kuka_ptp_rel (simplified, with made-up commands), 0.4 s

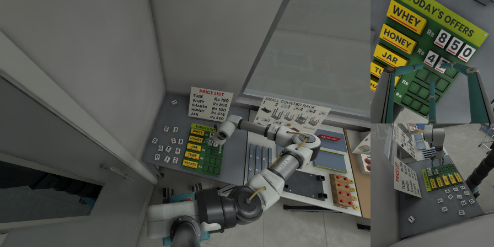R joints 81 65 -110 110 -103 59 -21, 403 -255 44, 4 9 -100, -36 -93 -10, 56, tips 0 -35 200, 29 17 199, -30 18 199. Torso joints 449. Base. Camera 43 -17 1154, 45 -5 -89, -12 -99 0

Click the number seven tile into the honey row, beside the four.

PTP_REL {A1 -0.22, A2 -0.91, A3 -0.60, A4 -0.98, A5 0.07, A6 -0.14, A7 0.58}
GRIP(55.8)
